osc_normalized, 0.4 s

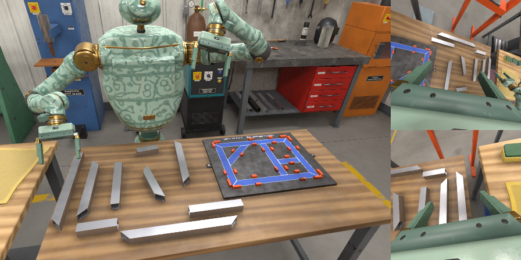R 429 -340 164, 69 4 -72, 5 -100 -1, 110. L 409 210 454, 50 -26 -82, -10 -97 24, 110. Base. Camera 1209 -53 739, -81 22 -54, 24 97 3

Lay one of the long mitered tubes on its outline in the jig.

[-0.304, 0.025, -0.197, 0.027, 0.386, -0.116, -1.00, 0.000, 0.000, 0.000, 0.000, 0.000, 0.000, -1.00, 0.000, 0.000, 0.000]
